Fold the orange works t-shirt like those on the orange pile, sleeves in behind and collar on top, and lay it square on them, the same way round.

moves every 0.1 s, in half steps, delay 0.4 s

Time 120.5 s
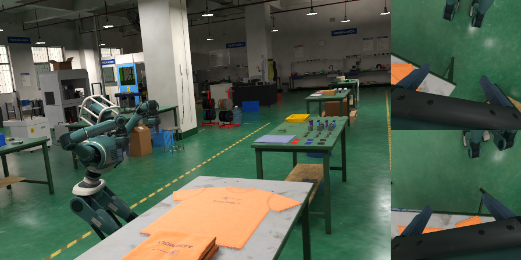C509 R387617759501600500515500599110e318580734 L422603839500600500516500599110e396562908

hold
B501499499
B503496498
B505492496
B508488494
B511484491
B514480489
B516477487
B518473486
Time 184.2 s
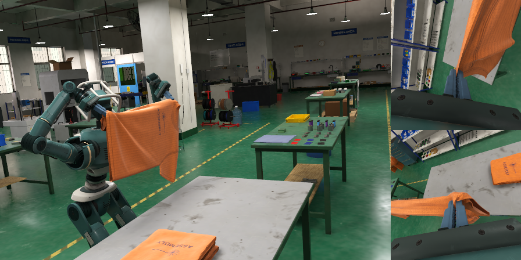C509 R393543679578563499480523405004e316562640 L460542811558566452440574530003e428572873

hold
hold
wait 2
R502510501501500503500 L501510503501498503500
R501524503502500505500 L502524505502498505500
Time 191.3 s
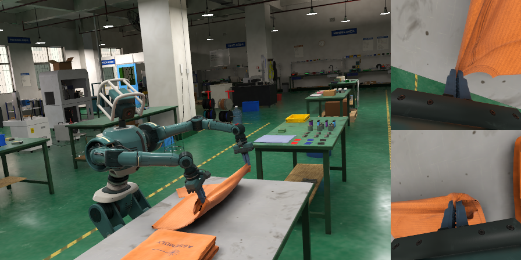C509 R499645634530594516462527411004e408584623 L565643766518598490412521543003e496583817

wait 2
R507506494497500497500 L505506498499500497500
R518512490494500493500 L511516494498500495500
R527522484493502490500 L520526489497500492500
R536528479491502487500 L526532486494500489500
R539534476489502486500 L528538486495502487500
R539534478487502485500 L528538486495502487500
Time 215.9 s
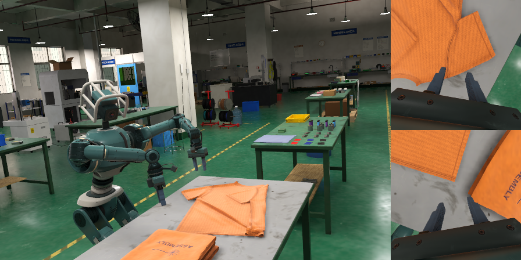C509 R452642630513599494530490405049e374573619 L494643757509600496411510545043e467578830

hold
hold
R506500501500492500496 L488502501
R514500502501484503500 L477506503
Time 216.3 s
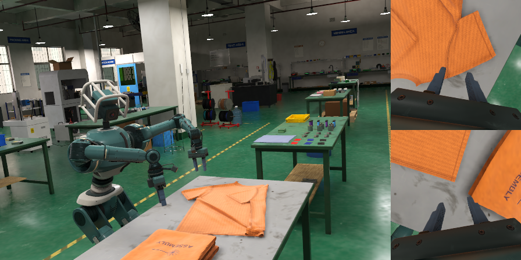C509 R453642630513599494530490405049e374573619 L495644758509600496411510545043e466578830

R523504504500476504500 L463510503501502503500
R526506505500470504500 L454516503
R524510505500466504500 L450520504503502503500
R523512504500466504500 L448522503502500505500
R523516504500466504500 L450526504502500505500
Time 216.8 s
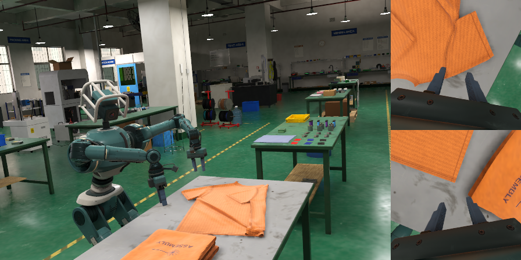C509 R455642630512599495536491407045e375573619 L493644758509600496411510545043e466579831

R523518502500466504500 L454528503503502503500
R519522502500466504500 L459530503503502503500
R517526501500468504500 L463532503500502504500e501504498
R514528502500468504500 L468532503500502504500
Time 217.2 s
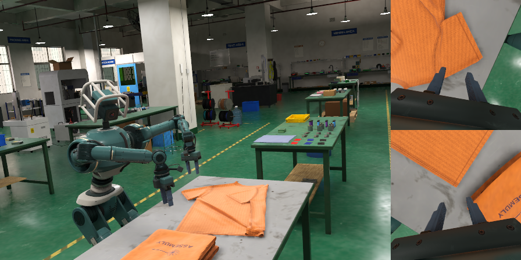C509 R460644631509600497556492418045e381575621 L483648758506600497411507546043e465580833

R514530502500466504500 L472532503503502503500
R512534503500466504500 L477536503503502503500
R508538502500468504500 L482538501
R506538501500468504500 L488538501501500503500
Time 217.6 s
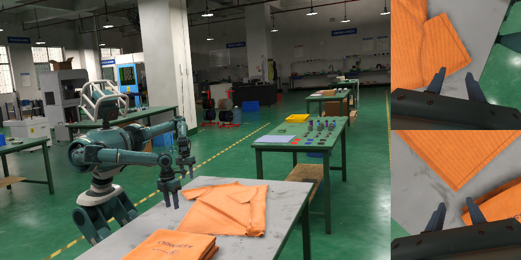C509 R464649632506600499575495434045e387579623 L474654759503600498412503547043e465582833

R504542500500468504500e519516511 L490540502
R503556499498472504500 L493544501
R503568499499478502500 L496542500
R500570500500484500500 L497534501
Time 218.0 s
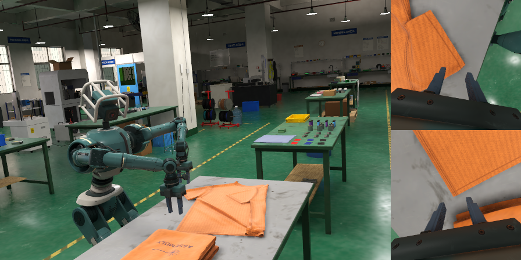C509 R466656632503600500589498454045e391583625 L469662760501600500412501548043e467584831

R500560500500490500500 L497526501
R501534498
R501512498 L500504500
hold
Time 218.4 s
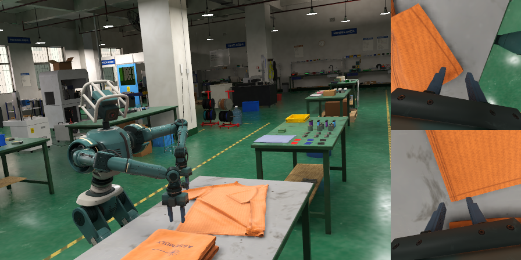C509 R467668632500600500596500473045e395589627 L467671760500600500412500548043e468587829

hold
hold
hold
L500500500
